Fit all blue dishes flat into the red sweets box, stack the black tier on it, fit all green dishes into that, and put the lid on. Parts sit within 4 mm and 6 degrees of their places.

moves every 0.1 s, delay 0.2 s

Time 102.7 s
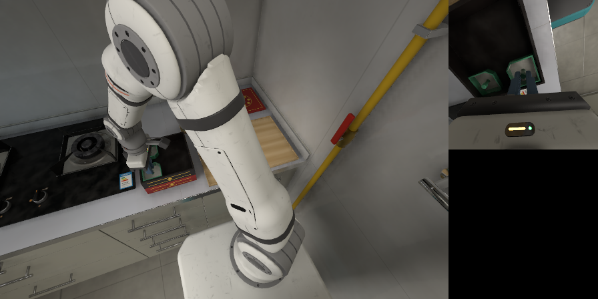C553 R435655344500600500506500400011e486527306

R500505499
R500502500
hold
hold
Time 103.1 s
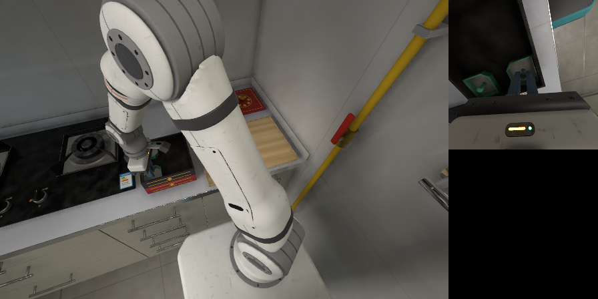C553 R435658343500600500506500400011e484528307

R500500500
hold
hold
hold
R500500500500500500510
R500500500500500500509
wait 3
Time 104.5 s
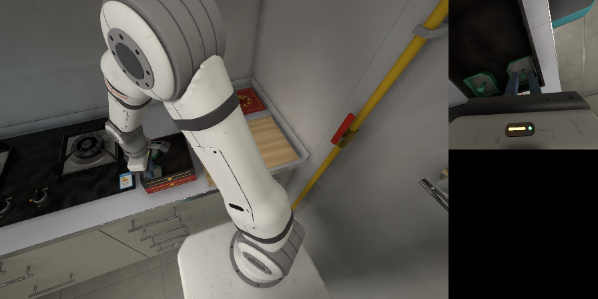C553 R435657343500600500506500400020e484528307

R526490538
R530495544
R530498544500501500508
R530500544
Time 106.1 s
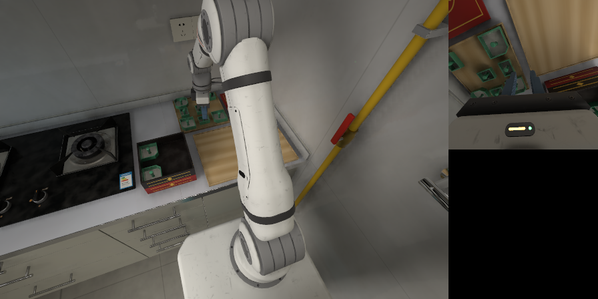C553 R479651409499600500506500400028e503537337

R522513532
R512515519
R505513508
R501508502
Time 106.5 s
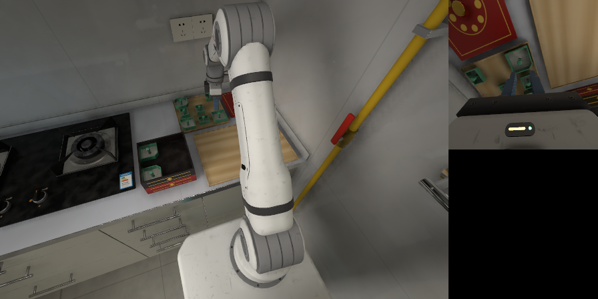C553 R490655426499600500506500400028e507545348

R500504500
hold
R500500500
R500500500
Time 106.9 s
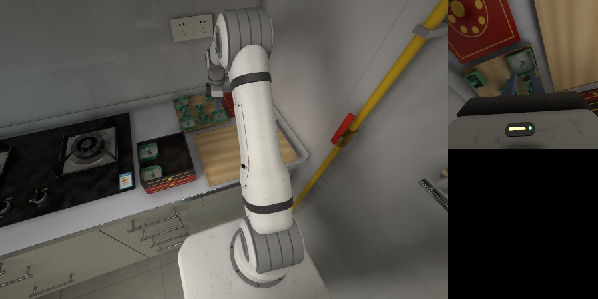C553 R492659428500600500506500400028e508548351

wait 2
R503506500
R505513501
R505519501
R503520501
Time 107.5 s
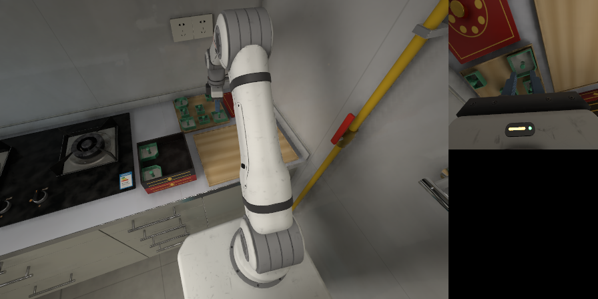C553 R492660428500600500506500400028e508548352

R501516500
R500510500
R500504500
hold
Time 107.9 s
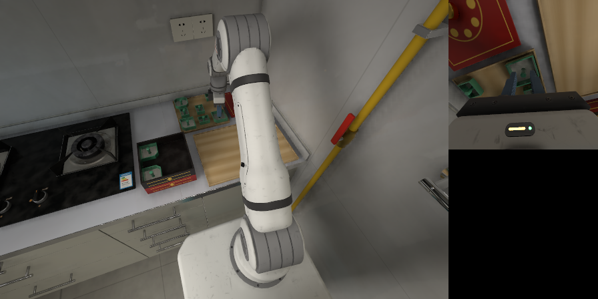C553 R494668428500600500506500400028e508552355

R500500500500499500479
hold
hold
hold
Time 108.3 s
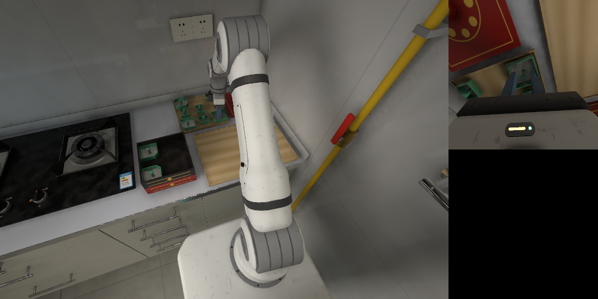C553 R493669428500600500506500400028e508552355

hold
hold
R500497499
R500489499500500500495
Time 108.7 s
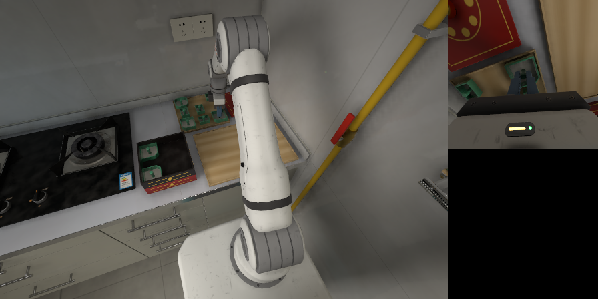C553 R493669428500600500507500400012e508552355

R500478499500501500500
R498465495500504500500
R496457490500508500500
R494461484500513500500
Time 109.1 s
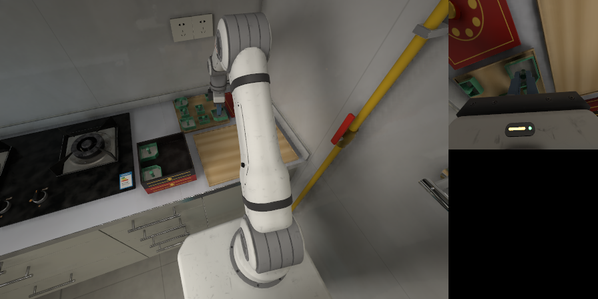C553 R493664428500600500506500400012e508550353

R492471480499517500500
R490481476499518500500
R488488472500518500500
R487493470500519500500
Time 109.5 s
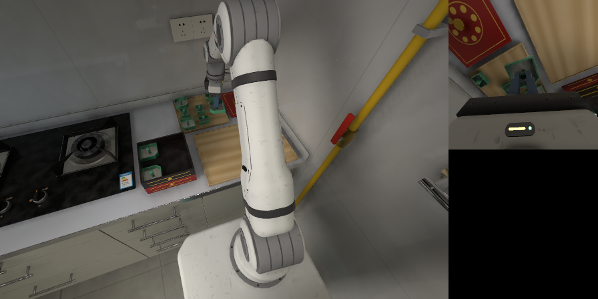C553 R491649422500600500488500401012e508541344

R487497469499519500500
R487500470499518500500
R487500469500518500500
R487499469500518500500
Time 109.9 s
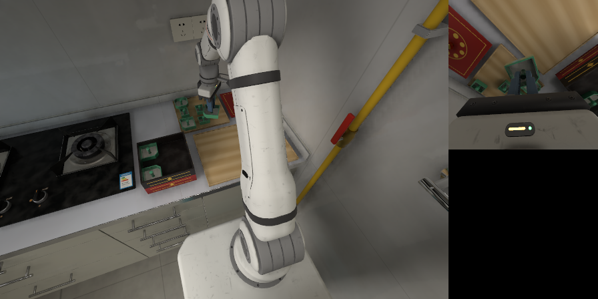C553 R485645410500600500461500408012e507534335

R487499469500518500500
R487500470500519501500
R487500469499519501500
R487500469499518500500
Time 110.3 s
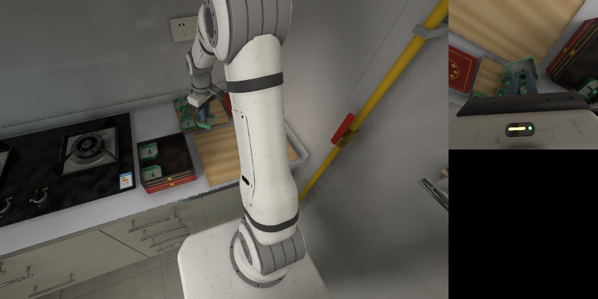C553 R480645397500600501438501421012e505529326

R486500469500518500500
R486499469500518500500
R487499469500519500500
R488500470499519500500
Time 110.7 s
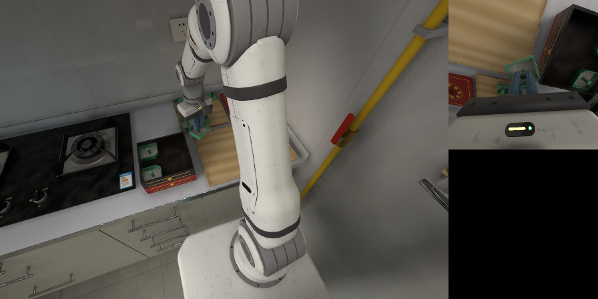C553 R474645383500600500419500441012e504526318

R487500470499518501500
R487499470500518501500
R487499469500518500500
R486500467499517500500
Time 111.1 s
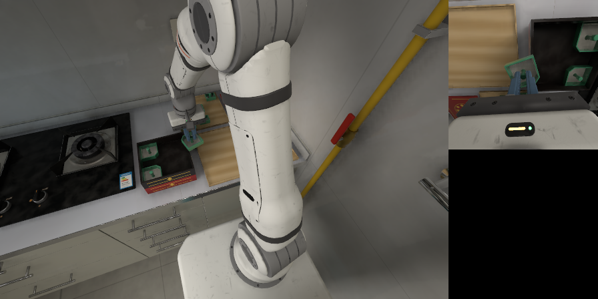C553 R468645370500600500406500466012e504523311

R486502467499515500500
R489503473500509501500
R492503482500504501500
R496503492
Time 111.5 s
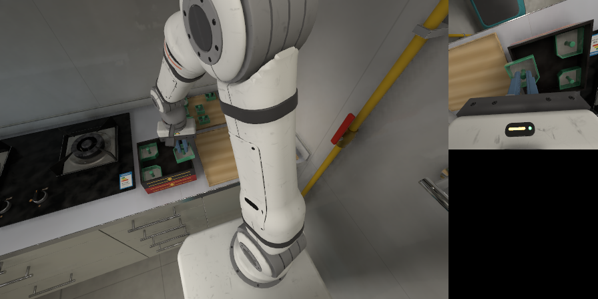C553 R462646357501600500400501490012e504521304

R499503498
R500503500
hold
hold
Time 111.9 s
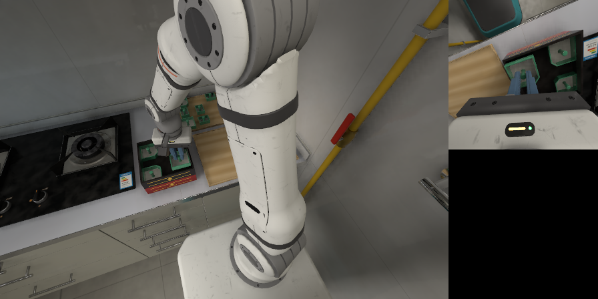C553 R460647352500600500400500494012e503521302

hold
R501502500500499500500
R501504500
R500507500
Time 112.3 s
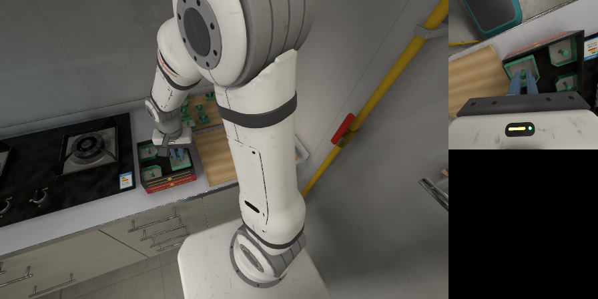C553 R460648352500600500400500494012e503521303

R500509500
R500511500
R500511500
R500511500
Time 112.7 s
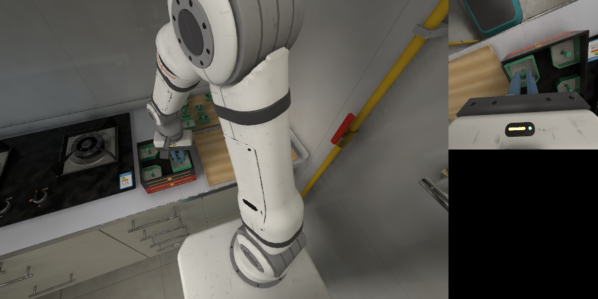C553 R460651352500600500400500493012e501522305

R500511500
R502510500
R503508499
R502507499
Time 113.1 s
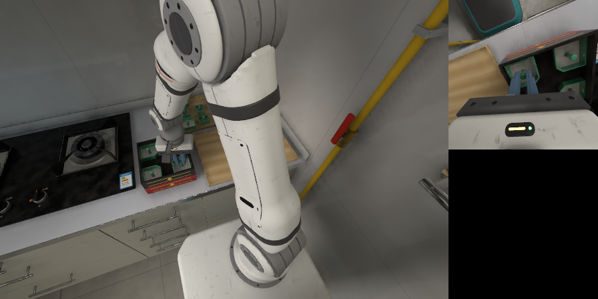C553 R460656352500600500400500493012e499523308

R501505499
R500503500
hold
hold
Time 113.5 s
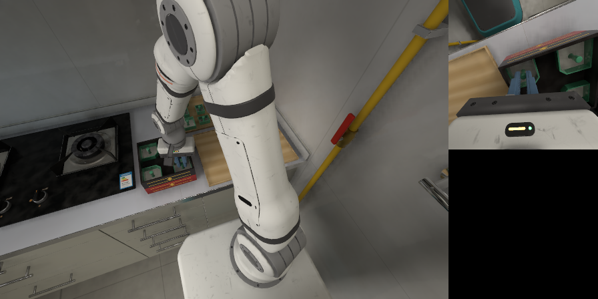C553 R461659352500600500400500493012e497524309

R500500500
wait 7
R500500500500500500510
R500500500500500500509
hold
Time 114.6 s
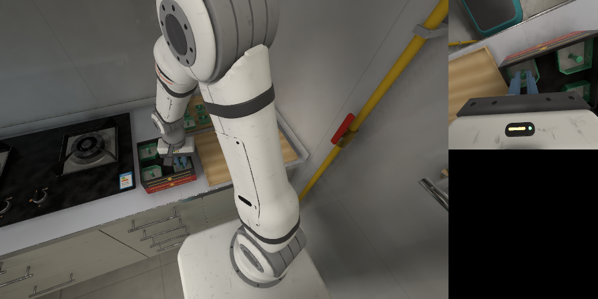C553 R461659352500600500400500493012e497524309

hold
R500498500
R500490500
R500482505
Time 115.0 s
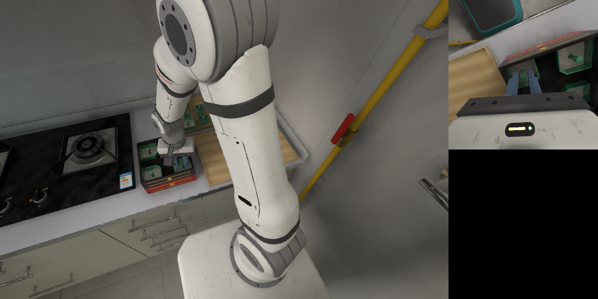C553 R461659352500600500400500493021e497524309

R499482523
R498487542
R497494552
R497498553500500499508
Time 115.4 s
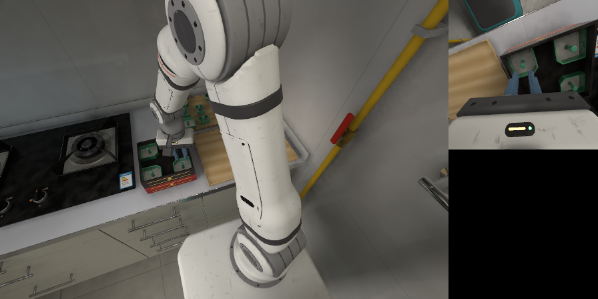C553 R460652358500600500400500493021e499523308

R497499552
R496500553
R497500553
R497500553
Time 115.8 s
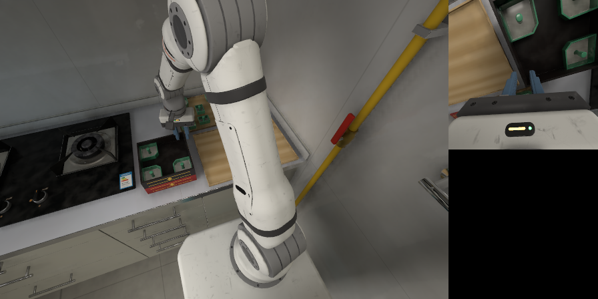C553 R459651381500600500400500493029e497529320

R497500553
R497501552
R497507547
R497512540
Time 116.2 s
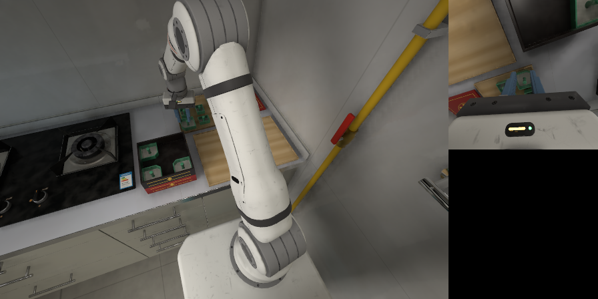C553 R458651404500600499400500493029e494537334

R498514525
R500513511
R500509502
R500505500
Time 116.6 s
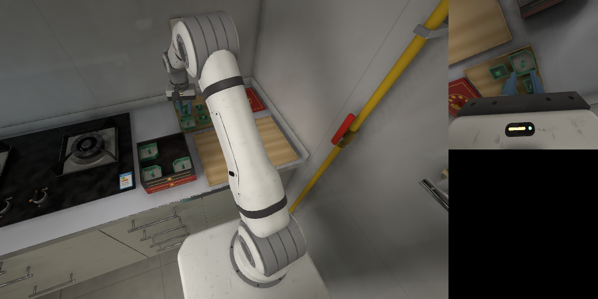C553 R457657418501600499400500493029e491548345

hold
R500501500
hold
hold
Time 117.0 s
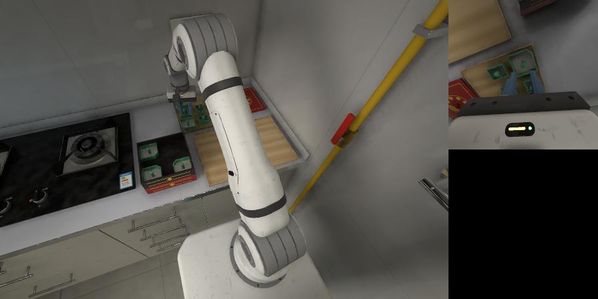C553 R457659418500600500400500493029e491549346

hold
hold
hold
R500506496
R500512493
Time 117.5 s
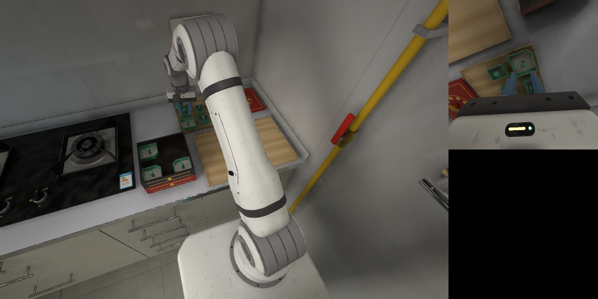C553 R457659418500600500400500493029e491549347

R500518494500501500500
R501520496
R501517498
R500510499
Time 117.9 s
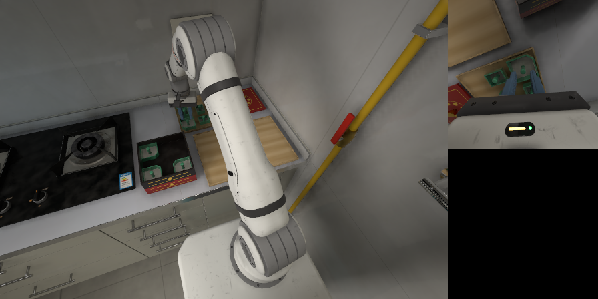C553 R457663416500600500400500494029e490550347

R500504500
hold
hold
R500500500500500501479
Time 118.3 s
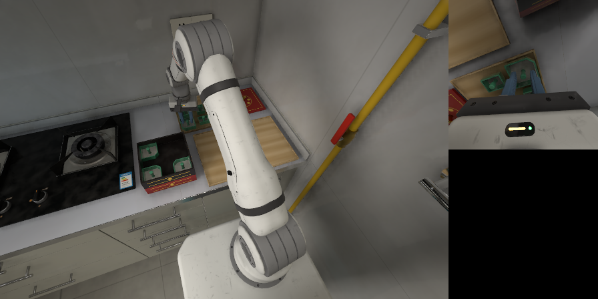C553 R458669416500600500400500494029e489552349

hold
R500499500500500500500
hold
hold
hold
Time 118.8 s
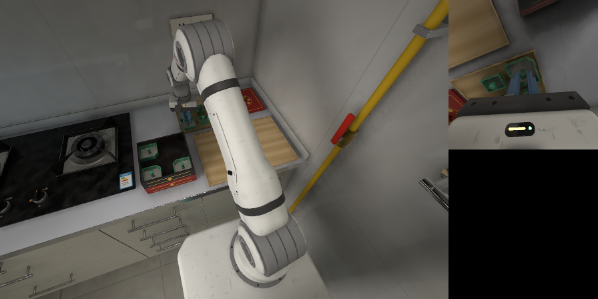C553 R457669416500600500400500494014e489552349

R500494499500500500495
R500483499
R500469496
R499456490
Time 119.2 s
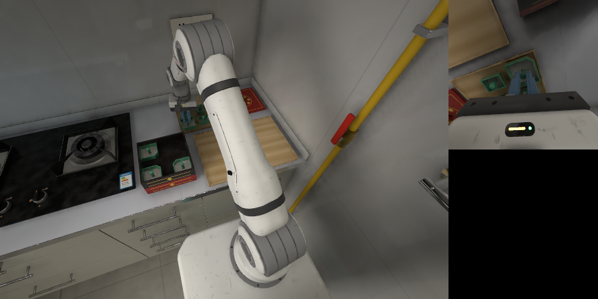C553 R457668416500600500400500494012e489552348

R497454479
R495463465
R494477454
R493489447
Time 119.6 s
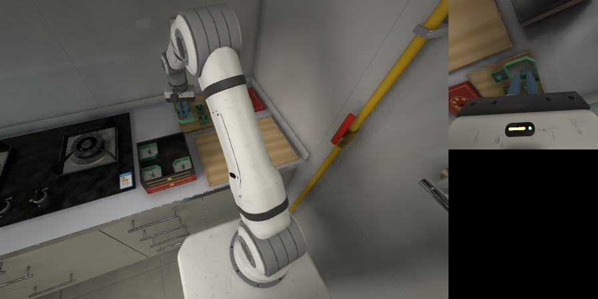C553 R457652411500600500400500494012e492543340

R493497446
R493500448
R494502457
R496503471
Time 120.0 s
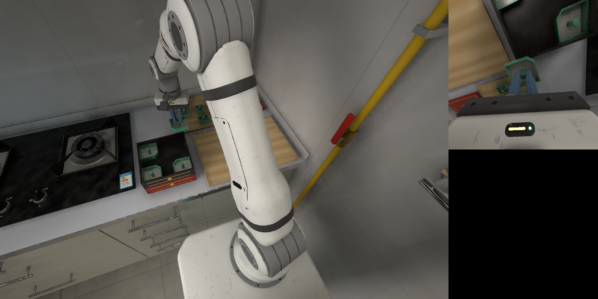C553 R454645390500600501400500494012e494532325

R498504485
R499504495
hold
R500501500
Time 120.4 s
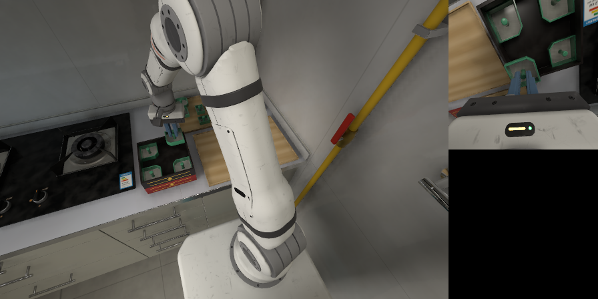C553 R452647377500600500400500494012e495528318

R500501500
hold
hold
hold
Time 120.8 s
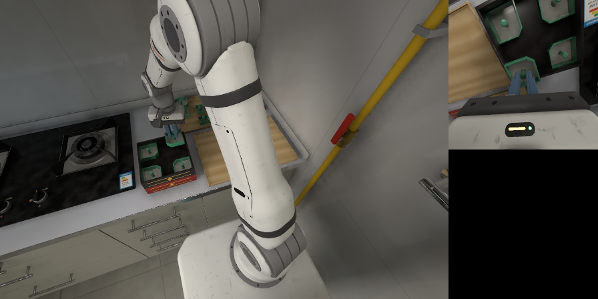C553 R452647377500600500400500494012e494529318

R500501500
R500504501
R500507501
R500509500
R500510500
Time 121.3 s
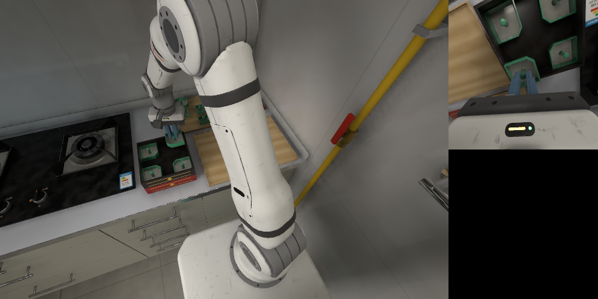C553 R452649377500600500400500494012e494529319

R500511500
R500511500
R500511500
R501510501
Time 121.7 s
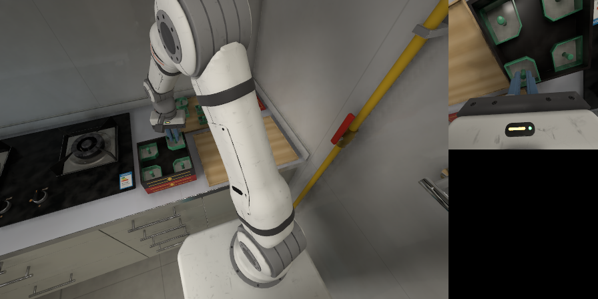C553 R452653377500600500400500494012e492530321

R501509503
R501507502
R500505501
R500502500
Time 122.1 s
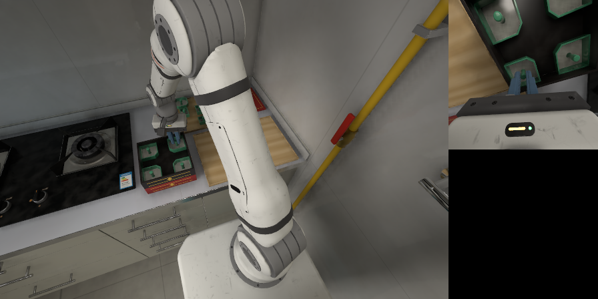C553 R452657377500600500400500494012e491532323

hold
hold
R500501500500500500510
R500501500500500500509
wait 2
